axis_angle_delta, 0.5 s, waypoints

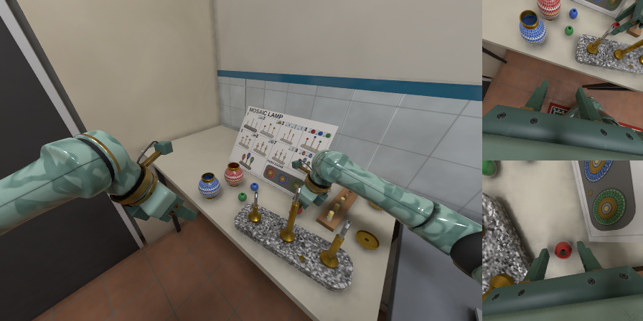R 572 -262 26, 21 14 -97, 58 -81 1, 55. L 495 89 161, 33 -36 -87, -73 -69 1, 54. Base. Head -8 32. Camera 215 -12 461, 84 -12 -53, -14 -99 0

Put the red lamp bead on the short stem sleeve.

right position: 0.0 0.0 -1.0; rotation: 0.31 -0.95 -0.10 0.1; gripper: 1.5
left position: 0.0 0.0 0.0
base: 0.0 0.0 0.0
